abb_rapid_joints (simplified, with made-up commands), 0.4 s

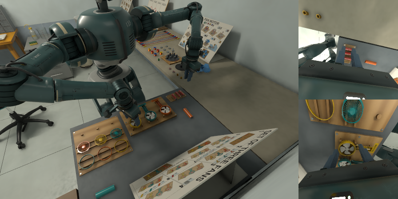R joints 101 44 -121 123 -93 58 -21, 355 -136 51, -1 16 -99, -99 -12 0, 62. L joints 110 68 -122 125 -91 75 130, 361 284 91, 0 -1 -100, 97 -25 0, 19. Torso joints 378. Base. Camera 730 -356 592, -54 48 -69, 67 74 -2
T_ROB_R: MoveAbsJ [101.3,44.3,-120.6,123.2,-92.5,58.0,-20.5], v10, fine, tool0;
T_ROB_R: g_MoveTo 62.2;
T_ROB_L: MoveAbsJ [110.5,68.0,-122.2,124.5,-90.6,74.6,129.7], v10, fine, tool0;
T_ROB_L: g_MoveTo 18.9;
Set_torso [378.5];
Set_base [0.0,0.0,0.0];

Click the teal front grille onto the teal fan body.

T_ROB_R: MoveAbsJ [101.7,56.7,-123.9,129.2,-100.3,64.9,-4.9], v300, fine, tool0;
T_ROB_L: MoveAbsJ [110.2,67.9,-122.3,124.5,-90.9,74.4,129.8], v10, fine, tool0;
Set_torso [380.3];
Set_base [-0.1,0.0,0.0];
